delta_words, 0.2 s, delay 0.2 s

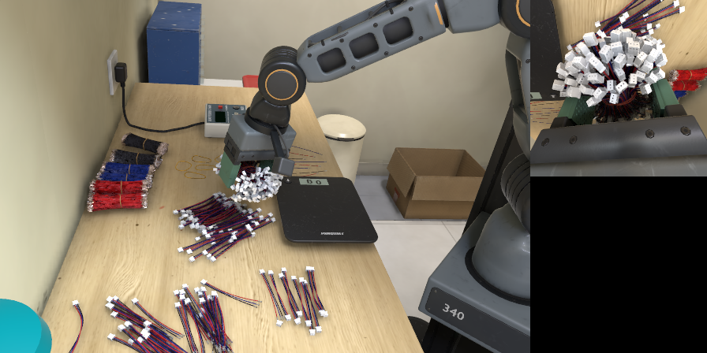R 3 408 690, -22 97 8, -85 -16 -50, 64. Camera 523, 4 51 86, 100 -8 0

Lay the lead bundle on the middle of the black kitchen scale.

R right 91 down 10 away 43 cw 1 close 9
